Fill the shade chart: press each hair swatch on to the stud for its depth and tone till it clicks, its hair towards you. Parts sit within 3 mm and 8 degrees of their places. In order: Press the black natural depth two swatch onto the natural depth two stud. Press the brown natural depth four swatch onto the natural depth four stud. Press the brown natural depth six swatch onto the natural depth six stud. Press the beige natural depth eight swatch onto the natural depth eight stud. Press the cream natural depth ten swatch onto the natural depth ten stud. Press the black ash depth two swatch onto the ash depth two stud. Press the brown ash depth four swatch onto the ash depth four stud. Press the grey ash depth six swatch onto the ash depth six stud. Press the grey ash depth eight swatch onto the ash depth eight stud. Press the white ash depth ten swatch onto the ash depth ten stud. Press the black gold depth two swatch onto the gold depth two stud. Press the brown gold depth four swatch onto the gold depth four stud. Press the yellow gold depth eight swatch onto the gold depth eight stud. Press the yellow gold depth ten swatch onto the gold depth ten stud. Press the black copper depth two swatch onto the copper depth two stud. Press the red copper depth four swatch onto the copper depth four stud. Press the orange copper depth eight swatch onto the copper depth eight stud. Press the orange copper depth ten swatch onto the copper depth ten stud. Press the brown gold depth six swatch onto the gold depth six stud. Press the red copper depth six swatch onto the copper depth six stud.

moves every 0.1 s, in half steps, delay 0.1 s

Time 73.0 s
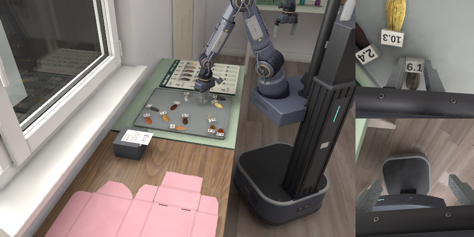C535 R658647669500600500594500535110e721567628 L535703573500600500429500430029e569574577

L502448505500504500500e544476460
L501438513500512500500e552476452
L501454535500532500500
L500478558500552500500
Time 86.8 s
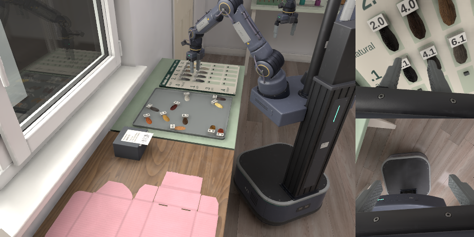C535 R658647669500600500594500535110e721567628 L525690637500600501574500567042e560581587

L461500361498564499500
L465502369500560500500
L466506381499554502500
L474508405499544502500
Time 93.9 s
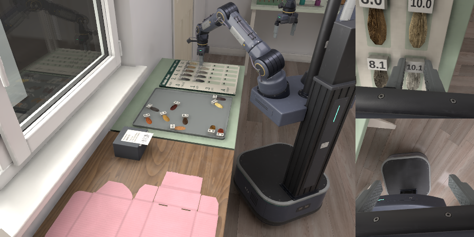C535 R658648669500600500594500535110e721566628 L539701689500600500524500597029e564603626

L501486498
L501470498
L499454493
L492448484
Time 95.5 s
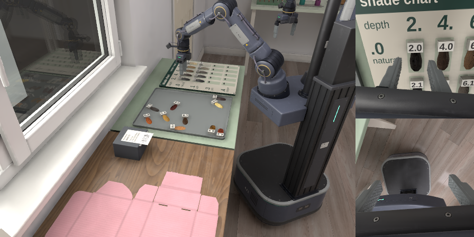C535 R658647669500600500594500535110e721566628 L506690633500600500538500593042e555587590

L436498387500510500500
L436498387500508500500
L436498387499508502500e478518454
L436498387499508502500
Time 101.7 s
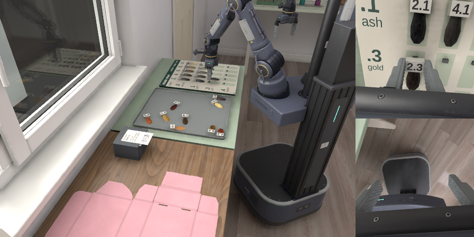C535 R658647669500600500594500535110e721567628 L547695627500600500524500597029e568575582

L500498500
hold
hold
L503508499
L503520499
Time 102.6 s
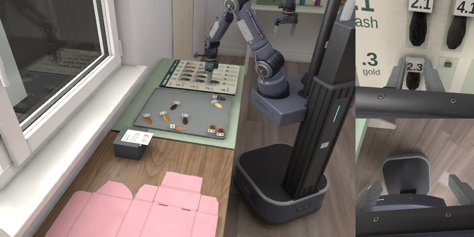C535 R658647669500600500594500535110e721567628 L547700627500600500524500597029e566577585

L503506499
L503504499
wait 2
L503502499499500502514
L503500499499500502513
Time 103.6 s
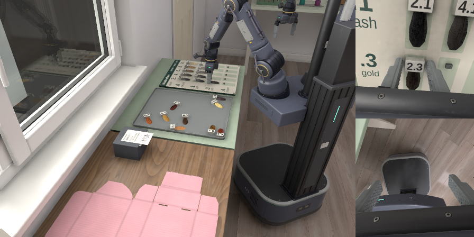C535 R658647669500600500594500535110e721567628 L547700627500600500524500597042e565578586

L499456493500502500500
L494450483500506500500
L481462456500518500500
L471482428500532500500
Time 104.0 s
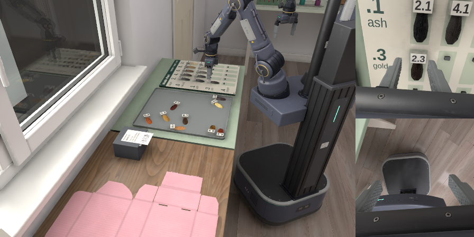C535 R658647669500600500594500535110e721567628 L546691625500600500528500596042e569574580

L460494402500544500500
L452498383500550500500
L447498375500554500500
L449498376500556500500
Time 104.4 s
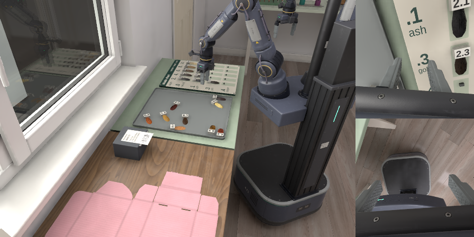C535 R658647669500600500594500535110e721567628 L536690603500600500557500582042e573572569

L448498373500556500500
L448498373497556501500
L448498373497558501500
L448498373500558500500
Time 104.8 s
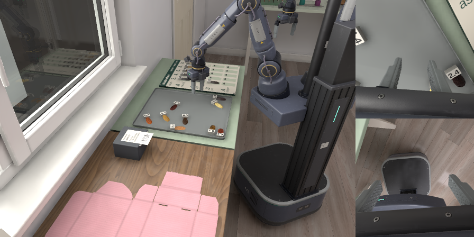C535 R658647669500600500594500535110e721567628 L525690576500600500585500552042e574571564

L446500372500558500500
L450502378499554502500
L457506394499548502500
L466508415499540502500
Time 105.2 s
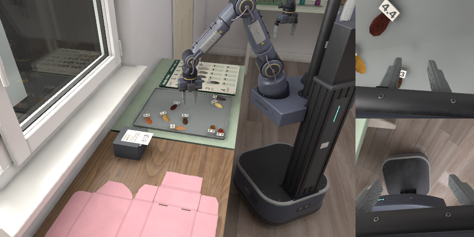C535 R657647669500600500594500535110e721567628 L513691549500600500599500514042e568575561

L477508445499526502500
L490504472499512502500
L497500490
L501498498498502499500
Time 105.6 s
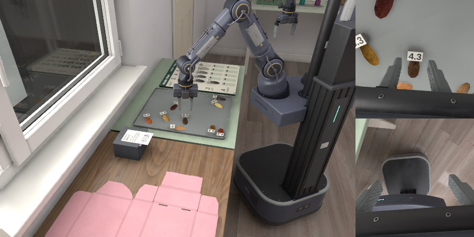C535 R657647668500600500594500535110e721567628 L509692539500600500600500498042e563579558

hold
hold
L503512499
L504526500e487510488
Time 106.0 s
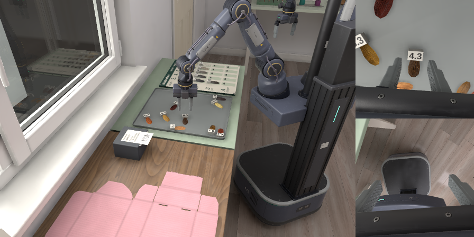C535 R657647669500600500594500535110e721567628 L509692539500600500600500497042e562579558

L503536499e484516487
L503538499e480518492
L502532501
L502522501501500503480
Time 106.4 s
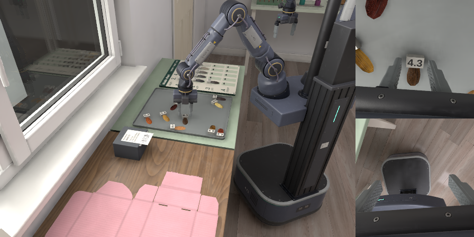C535 R657647668500600500594500535110e721567628 L509700539500600500600500497042e559583556

hold
L503502499500500500500
hold
hold
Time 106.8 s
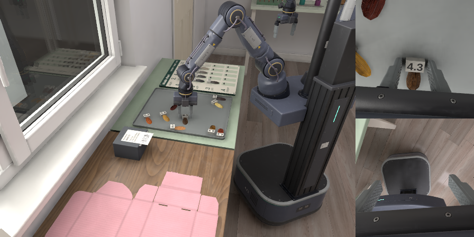C535 R657647669500600500594500535110e721567628 L509703539500600500600500497034e557584555

hold
L503494499
L503482499
L502466501500500500490
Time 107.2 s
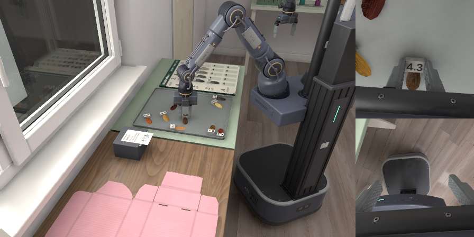C535 R657647669500600500594500535110e721567628 L509702539500600500600500497029e557584555

L504448506500498500500
L508442516500494500500
L519456542500484500500
L532476571500472500500
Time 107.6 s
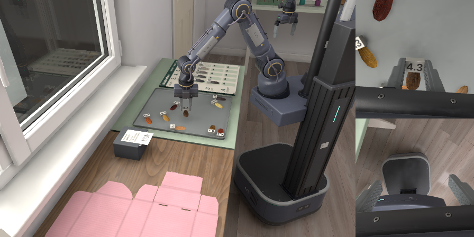C535 R657647668500600500594500535110e721567628 L510692541500600500600500501029e563579557

L542490599500462500500
L548496615500456500500
L551498624500454500500
L553500625502452501500
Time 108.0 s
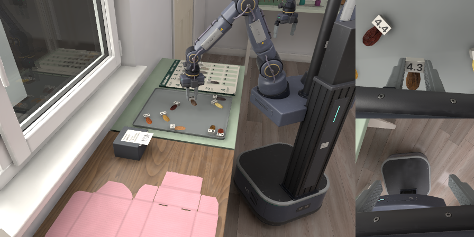C535 R657647669500600500594500535110e721567628 L519690564500600499596501530029e571573562

L552500622503452499500
L552498622503452499500
L552498622500450500500
L552498622500450500500
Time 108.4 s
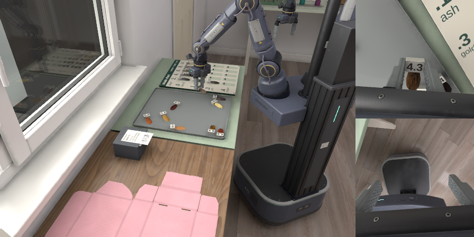C535 R658647669500600500594500535110e721567628 L530690591500600500579500561029e574571565

L552500627501450498500
L552500627503452499500
L551502624502452501500
L549506619502452501500
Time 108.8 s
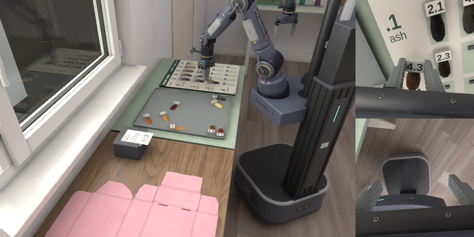C535 R657647669500600500594500535110e721567628 L541690618500600499553500585029e570573574

L544516604502458501500
L536522582502466501500
L522518552502478501500
L511510526501488498500
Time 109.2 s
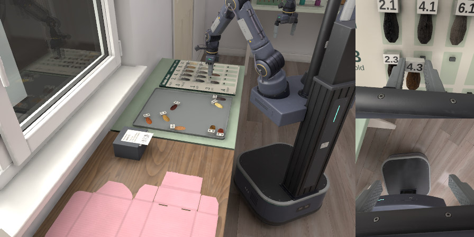C535 R658647669500600500594500535110e721567628 L549694639499600500527501596029e568577589

L505504509
L502500501
hold
hold
hold
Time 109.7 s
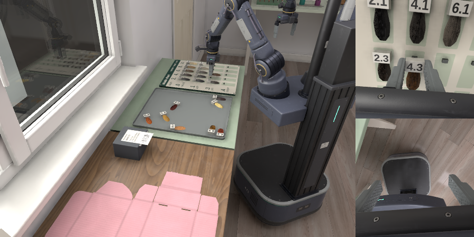C535 R658647669500600500594500535110e721567628 L550695641500600500524500597029e567578592

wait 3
L501500498
hold
hold
L501498498
L501504498
L503514499
L503520497
L503520497e491510507
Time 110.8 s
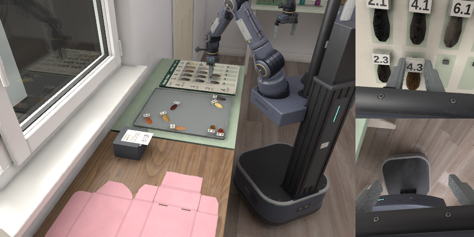C535 R658647669500600500594500535110e721567628 L550697641500600500524500597029e566579593

L501516498e491510507
L501514498e493508508
L501510498501500503500e495504507
Le498502506
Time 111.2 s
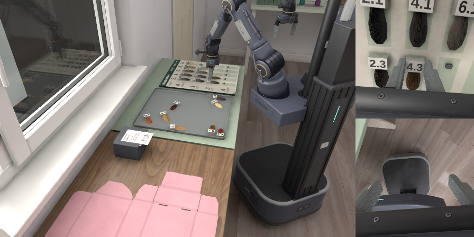C535 R658647669500600500594500535110e721567628 L550701641500600500524500597029e565581595

hold
hold
hold
L501502498500500500515
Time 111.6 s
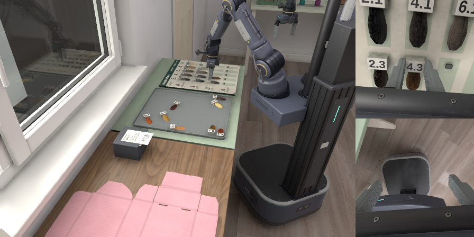C535 R658647669500600500594500535110e721566628 L550701641500600500524500597029e564581595

L501500498500500500513
hold
L501498498
L501486498
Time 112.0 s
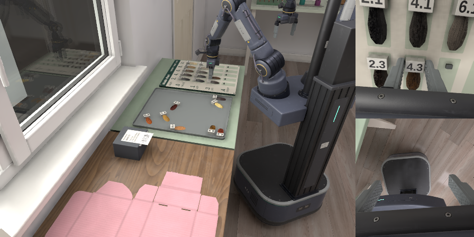C535 R658647669500600500594500535110e721566628 L550701641500600500524500597041e564581595

L501470498
L499456493500502500500
L491448485500504500500
L476462464500508500500
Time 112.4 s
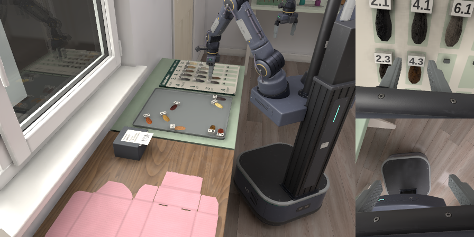C535 R658647669500600500594500535110e721566628 L550694640500600500525500597042e566578591

L459480440500514500500
L443492417500522500500
L432496401500526500500
L429498393500526500500
